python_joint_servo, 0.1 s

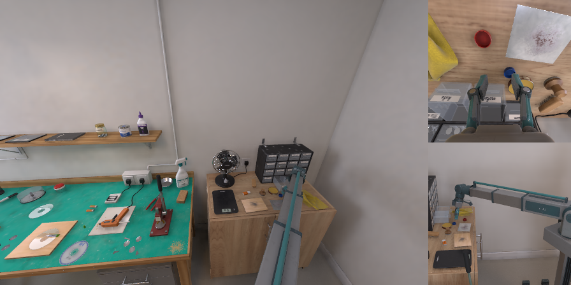R joints 65 87 203 176 8 -78 -45, 440 -779 58, 19 -8 -98, 36 93 0, 48. Torso joints 658. Base. Camera 33 122 861, 77 -48 -43, -53 -85 0
arm.servo_j([1.143, 1.514, 0.203, 0.176, 0.143, -1.365, -0.789])
arm.gripper.move(0.048)
torso.move(0.658)
base.move(0.000, 0.000, 0.000)

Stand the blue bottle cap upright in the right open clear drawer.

arm.servo_j([1.108, 1.516, 0.204, 0.177, 0.105, -1.417, -0.819])
